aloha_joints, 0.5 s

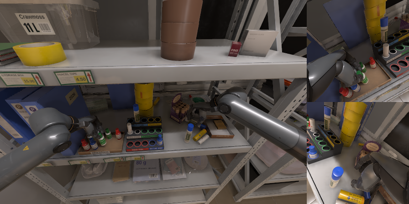R joints 39 67 -34 113 77 -62 18, 586 -184 1104, -10 15 -98, 85 53 0, 35, tips 17 22 123, 26 73 125, 6 72 125, -13 40 66. L joints -10 69 4 140 52 -67 56, 477 276 1101, 3 -26 -97, -99 -10 0, 8, tips 17 -32 123, 24 -57 125, 6 -56 125, -13 -41 58. Torso joints 763. Base. Camera 138 5 1534, 81 4 -58, 5 -100 0
[-0.173, 1.211, 0.069, 2.449, 0.910, -1.177, 0.981, 0.09, 0.017, -0.032, 0.123, 0.024, -0.057, 0.125, 0.006, -0.056, 0.125, -0.013, -0.041, 0.058, 0.677, 1.173, -0.590, 1.981, 1.353, -1.074, 0.314, 0.36, 0.017, 0.022, 0.123, 0.026, 0.073, 0.125, 0.006, 0.072, 0.125, -0.013, 0.040, 0.066, 0.763, 0.000, 0.000, 0.000]

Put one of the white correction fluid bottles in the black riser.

[-0.105, 1.230, 0.074, 2.438, 1.039, -1.178, 0.903, 0.00, 0.019, -0.046, 0.119, 0.023, -0.049, 0.122, 0.006, -0.049, 0.121, -0.013, -0.042, 0.057, 0.677, 1.173, -0.590, 1.979, 1.353, -1.074, 0.313, 0.36, 0.017, 0.022, 0.123, 0.026, 0.073, 0.125, 0.006, 0.072, 0.125, -0.013, 0.041, 0.066, 0.763, 0.000, 0.000, 0.000]
